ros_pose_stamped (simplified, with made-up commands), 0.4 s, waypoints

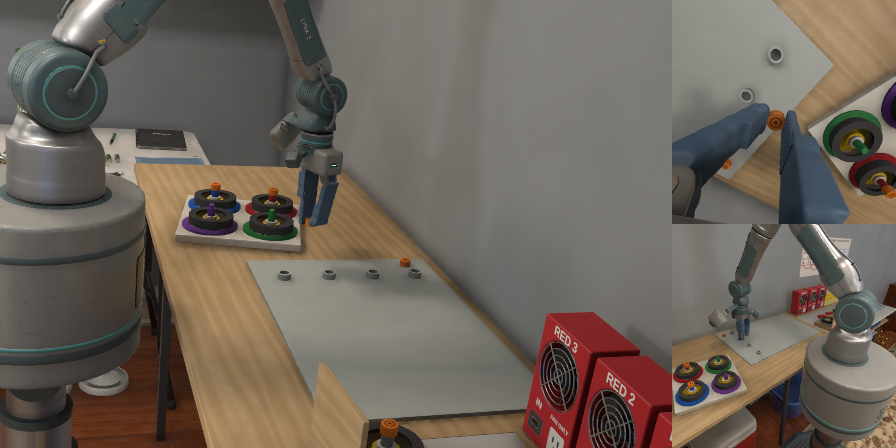R 503 178 108, 0 -1 -100, -40 92 -1, 20. Base. Camera 40 -1373 676, 30 89 -33, 95 -28 11
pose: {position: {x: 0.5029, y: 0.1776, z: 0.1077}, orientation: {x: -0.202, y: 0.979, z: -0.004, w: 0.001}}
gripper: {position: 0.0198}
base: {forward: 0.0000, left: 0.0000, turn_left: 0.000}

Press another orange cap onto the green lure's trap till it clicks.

pose: {position: {x: 0.4794, y: 0.2845, z: 0.1077}, orientation: {x: -0.203, y: 0.979, z: 0.001, w: 0.002}}
gripper: {position: 0.0000}
